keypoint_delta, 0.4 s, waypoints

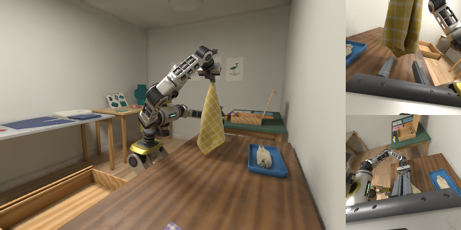R 223 -30 984, 39 53 75, 89 1 -46, 3. L 263 258 1108, -46 17 -87, -88 0 47, 50. Base. Camera 1203, 0 17 99, 100 0 0

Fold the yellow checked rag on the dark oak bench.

R500500500496500502504500498 L481498497527501479523501498
